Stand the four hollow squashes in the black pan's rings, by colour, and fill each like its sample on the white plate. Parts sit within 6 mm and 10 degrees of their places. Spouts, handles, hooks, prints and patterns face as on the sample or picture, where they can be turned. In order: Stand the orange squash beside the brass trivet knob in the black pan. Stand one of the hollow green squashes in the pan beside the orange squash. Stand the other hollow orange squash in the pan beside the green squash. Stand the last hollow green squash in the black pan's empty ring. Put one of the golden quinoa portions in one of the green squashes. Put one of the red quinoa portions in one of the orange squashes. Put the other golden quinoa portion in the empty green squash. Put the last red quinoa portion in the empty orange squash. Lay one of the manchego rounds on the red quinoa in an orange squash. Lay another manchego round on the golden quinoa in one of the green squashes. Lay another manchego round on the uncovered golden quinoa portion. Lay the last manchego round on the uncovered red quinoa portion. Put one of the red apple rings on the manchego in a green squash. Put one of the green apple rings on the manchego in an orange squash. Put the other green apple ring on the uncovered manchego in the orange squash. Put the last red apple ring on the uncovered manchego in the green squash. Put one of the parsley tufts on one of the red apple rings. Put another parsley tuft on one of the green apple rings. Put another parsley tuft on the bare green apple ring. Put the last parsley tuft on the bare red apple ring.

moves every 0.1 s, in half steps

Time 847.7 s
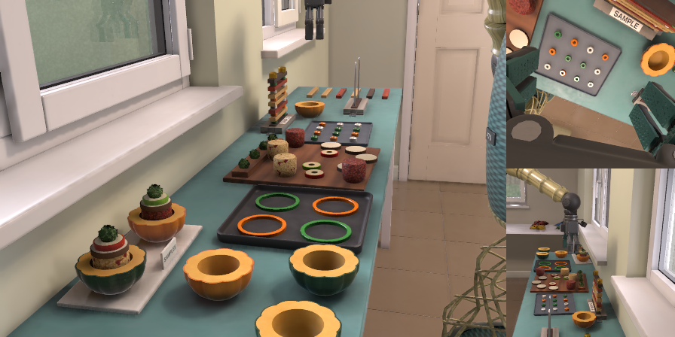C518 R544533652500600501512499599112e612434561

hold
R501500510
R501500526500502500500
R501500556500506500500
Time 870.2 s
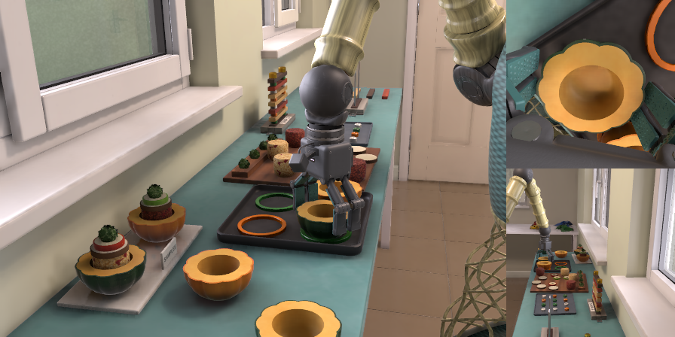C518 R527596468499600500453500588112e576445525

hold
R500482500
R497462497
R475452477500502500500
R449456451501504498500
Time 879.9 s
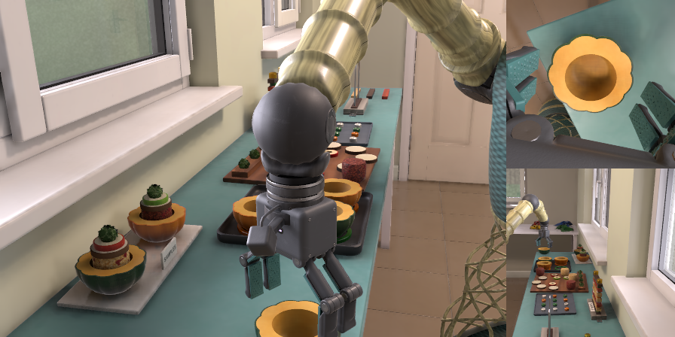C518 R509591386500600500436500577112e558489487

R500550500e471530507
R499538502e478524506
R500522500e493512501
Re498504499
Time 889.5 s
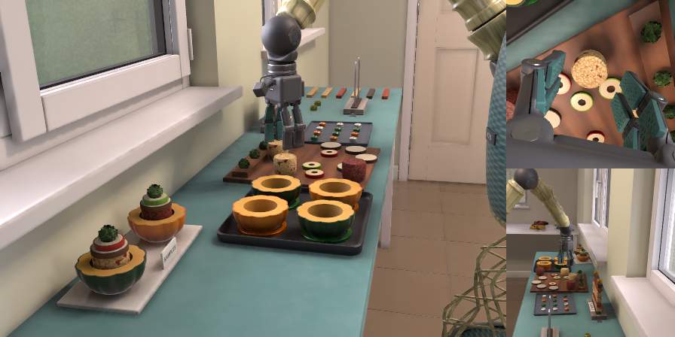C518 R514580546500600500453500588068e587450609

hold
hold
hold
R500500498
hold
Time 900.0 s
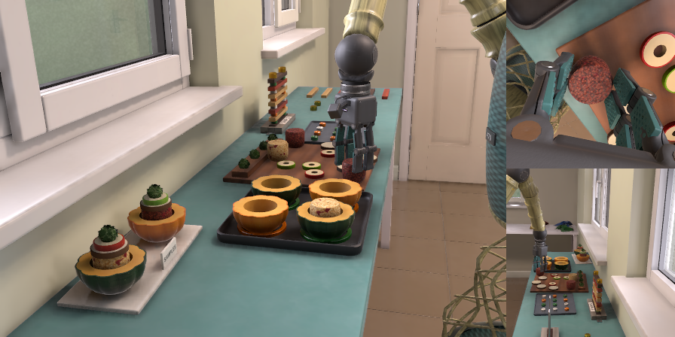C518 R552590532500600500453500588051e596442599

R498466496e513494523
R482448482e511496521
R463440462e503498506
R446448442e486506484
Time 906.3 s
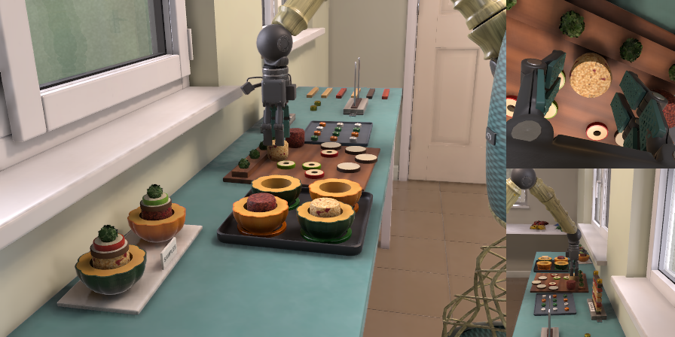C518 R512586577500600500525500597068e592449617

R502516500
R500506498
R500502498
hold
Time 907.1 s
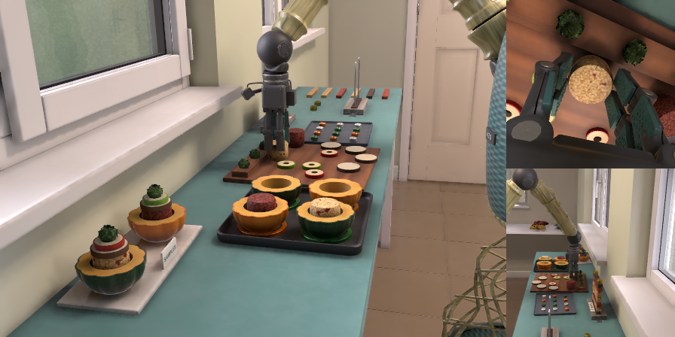C518 R512590577500600500525500597051e590450617

hold
hold
R502480500
R501462494e519490510
R498442468
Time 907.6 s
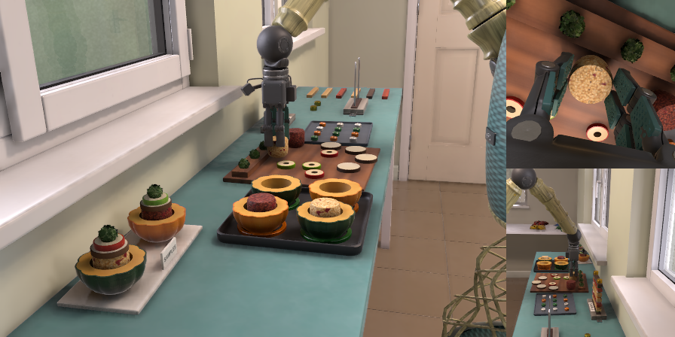C518 R512587577500600500525500597051e593449618

R496438438
R495450412
R495468398e488490439
R495484394e480498436
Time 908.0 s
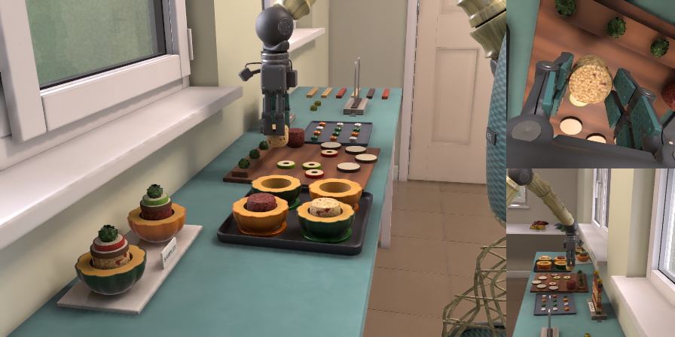C518 R511575559500600500525500597051e594445608

R493490394e478502434
R494496390
R494498388
R494500390
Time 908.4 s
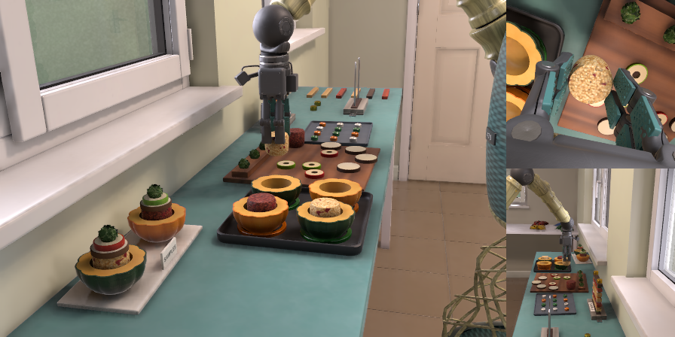C518 R509574535500600501525499597051e589446591

R494500392e477514432
R494504392
R493508400
R496510424
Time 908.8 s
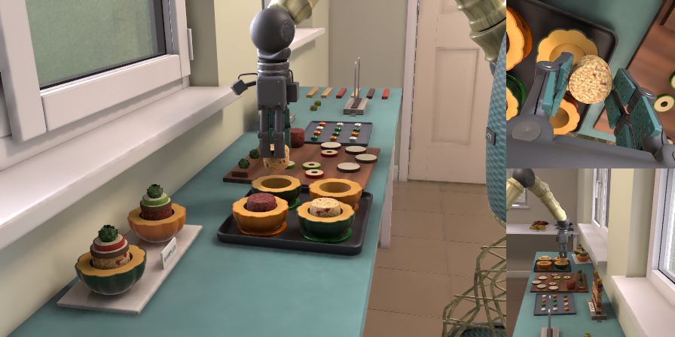C518 R508575512500600501525500597051e584449575

R498510452
R499506478
hold
hold
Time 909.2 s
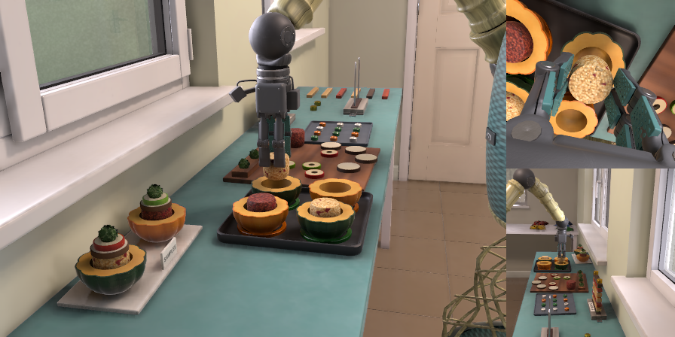C518 R508577505500600500525500597051e583450570

hold
R500510502
R501524504
R500542502e480518499
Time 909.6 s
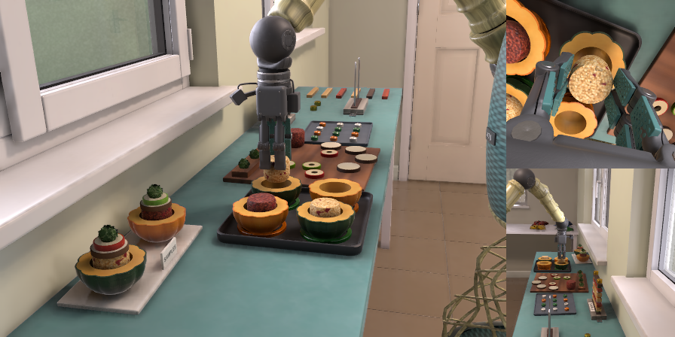C518 R508578506500600500525500597051e582451570

R498550500
R500540502
R500522500500500500517
R502508500
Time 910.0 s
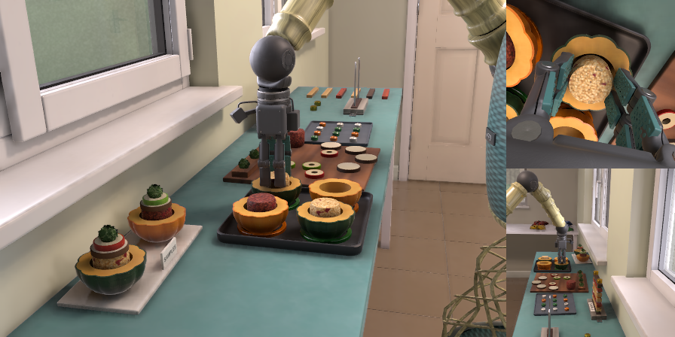C518 R508587506500600500525500597051e578455569

hold
R500500500
hold
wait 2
R500482502
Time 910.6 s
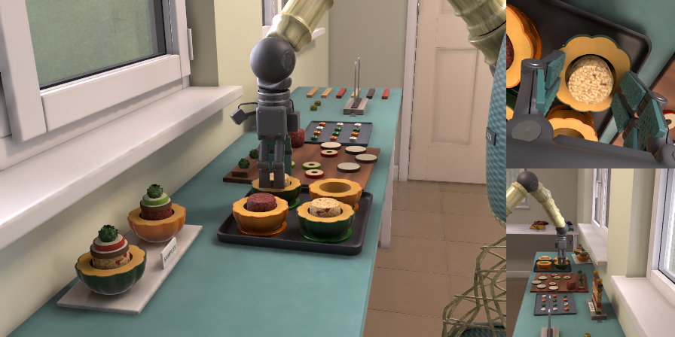C518 R508588506500600500525500597068e578455569

R503466510
R510466543
R516478581
R517488603e524476578
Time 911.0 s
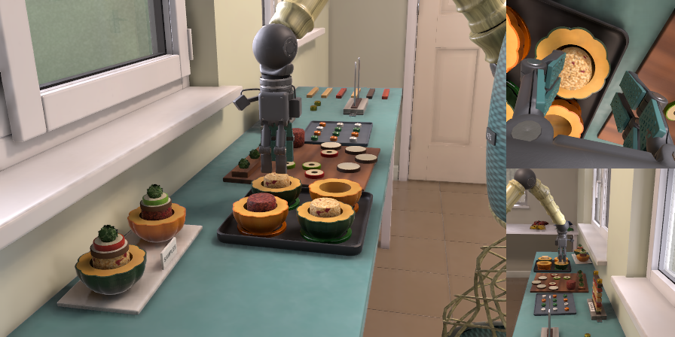C518 R509582515500600500525500597068e583450576

R520492606e525480582
R520496608e526482577
R520496606e529484573
R520498606e529488573
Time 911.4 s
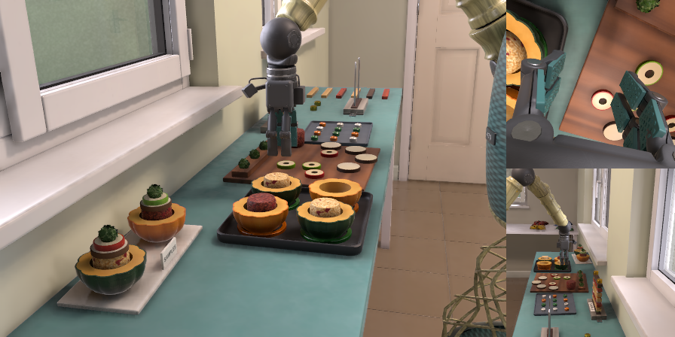C518 R514581539500600499525501597068e589446593

R520500606e529490571
R520500606e531492571
R520500606e533494570
R520500606e535496570
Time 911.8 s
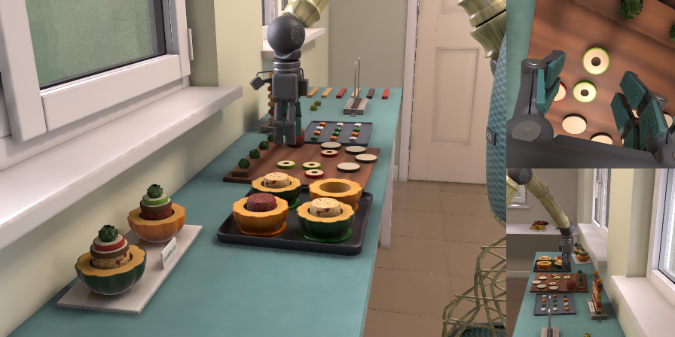C518 R518581562500600499525501597068e596444610

R519500604e537498568
R519500604e537500566
R520500606e539502568
R517498605e541504565
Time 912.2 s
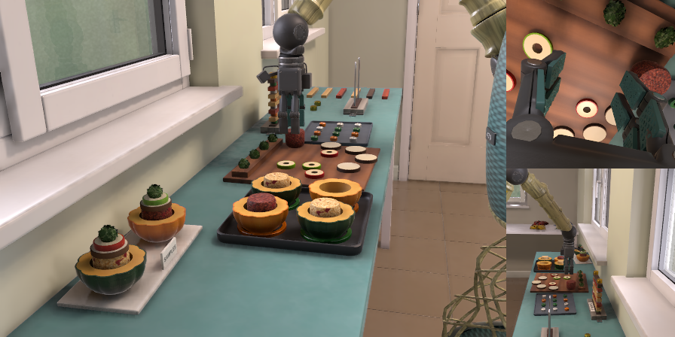C518 R522581585500600499525501597068e604444626

R518500596e538506560
R514498575
R508498549
R503500524
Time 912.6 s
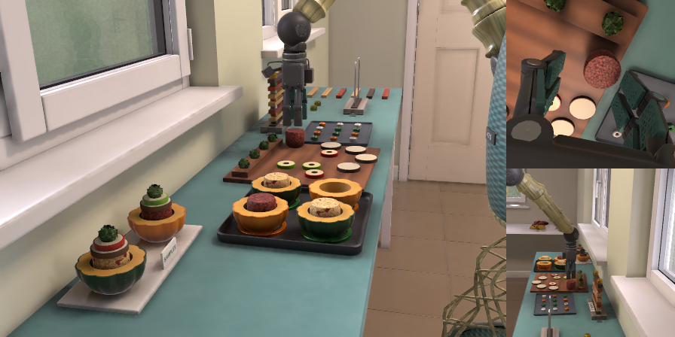C518 R525581602500600499525501597068e611446637

R501500508
hold
hold
hold
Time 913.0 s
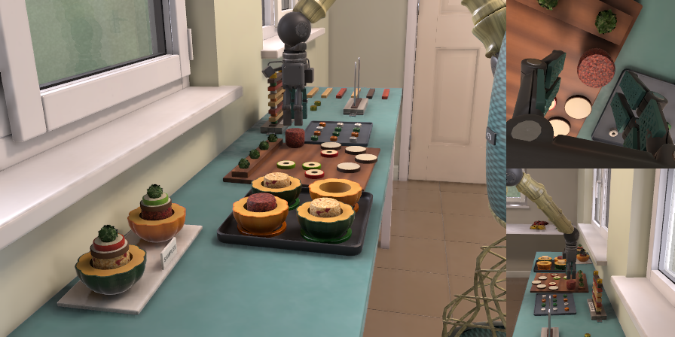C518 R526581603500600500525500597068e611446637

R499498496
hold
R499498496
hold
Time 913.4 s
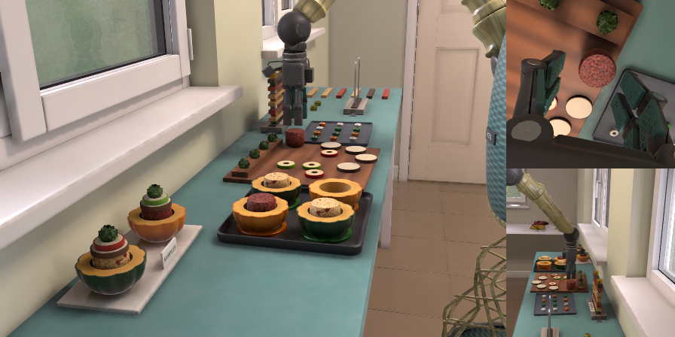C518 R526581603500600500525500597068e611445636

hold
hold
R497514508
R496528517
R498538512
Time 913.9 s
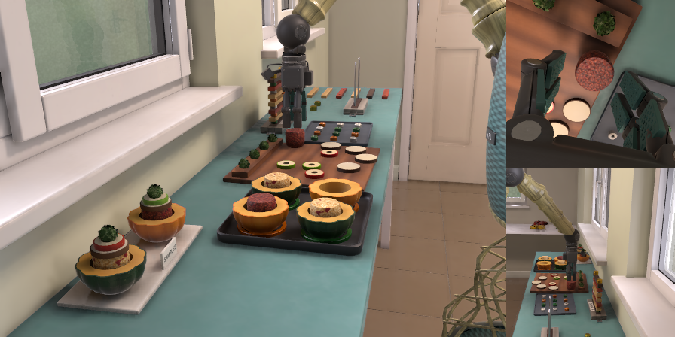C518 R525584605500600500525500597068e610447637

R499536504
R500526498
R500516498
R500508500
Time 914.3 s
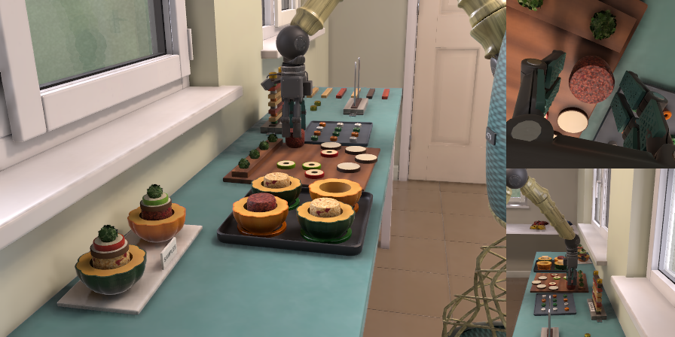C518 R525590605500600500525500597068e606448636

hold
hold
R502498500500500500482
hold
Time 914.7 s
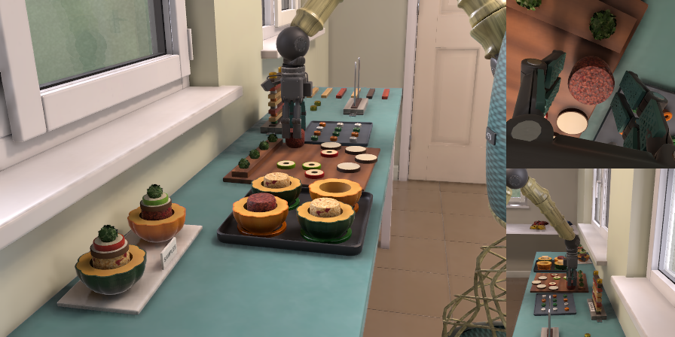C518 R525590605500600500525500597067e606448636

hold
hold
hold
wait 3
R500502502
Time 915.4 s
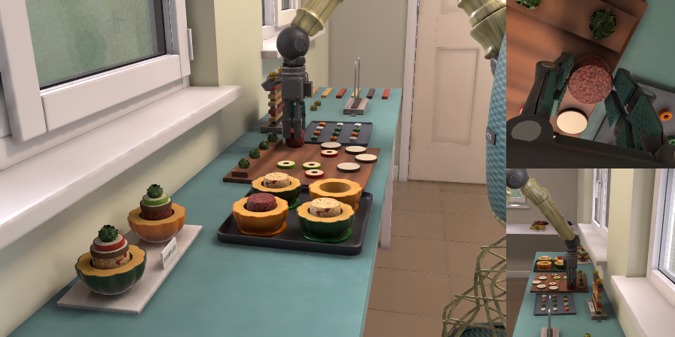C518 R525590605500600500525500597051e606448636

Re501506510
hold
hold
hold
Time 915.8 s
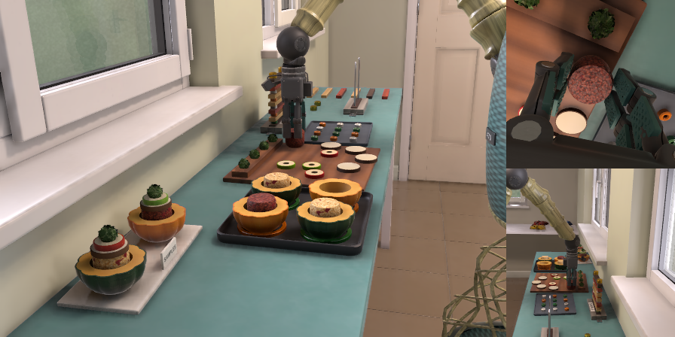C518 R525590606500600500525500597051e606449637

R500482498
R501462492
R504444465
R508438434
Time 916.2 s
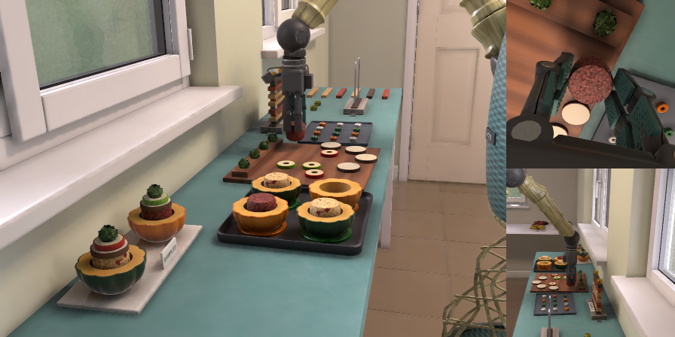C518 R525583603500600500525500597051e610446636

R509448410e510472454
R511466398e497476446
R513482394e488480439
R512490392e484484436
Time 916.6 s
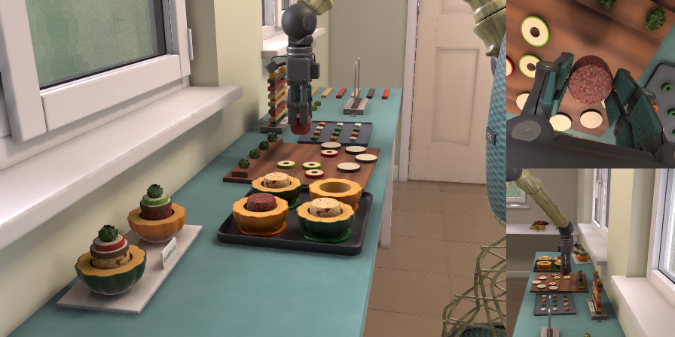C518 R528575582500600500525500597051e610440623

R512494388e481486432
R512498388e479490428
R512500388e479492428
R512500388e479494428
